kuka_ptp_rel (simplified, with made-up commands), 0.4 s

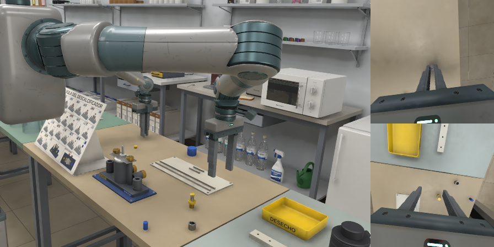R joints 103 63 -124 118 -96 68 -36, 497 -377 151, 0 0 -100, -100 0 0, 70. L joints 83 30 -122 54 -73 59 -70, 740 357 24, 0 0 -100, 100 0 0, 13. Torso joints 857. Base. Camera -276 -1027 590, 66 70 -28, 74 -67 5

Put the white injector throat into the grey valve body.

R: PTP_REL {A1 -0.03, A2 0.04, A3 -0.02, A4 0.05, A5 -0.08, A6 -0.04, A7 0.03}
L: PTP_REL {A1 5.60, A2 1.97, A3 -3.17, A4 9.33, A5 -0.53, A6 -0.25, A7 6.10}
L: GRIP(8.1)
